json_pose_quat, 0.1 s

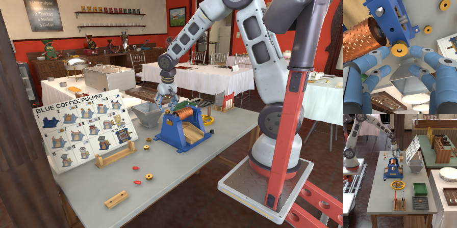R 824 46 191, 23 -10 -97, 40 92 0, 31, tips 19 -24 146, 18 24 146, -18 23 146, -18 -24 147. Base. Camera 107 699 550, 67 -64 -38, -70 -71 -3
{"arm": {"position": [0.824, 0.046, 0.191], "rotation": [0.127, 0.204, 0.970, -0.027], "gripper": 0.031, "thumb": [0.019, -0.024, 0.146], "index": [0.018, 0.024, 0.146], "middle": [-0.018, 0.023, 0.146], "ring": [-0.018, -0.024, 0.147]}, "base": [0.000, 0.000, 0.000]}

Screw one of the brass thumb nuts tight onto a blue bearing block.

{"arm": {"position": [0.825, 0.053, 0.191], "rotation": [0.129, 0.009, 0.992, -0.002], "thumb": [0.019, -0.023, 0.146]}}
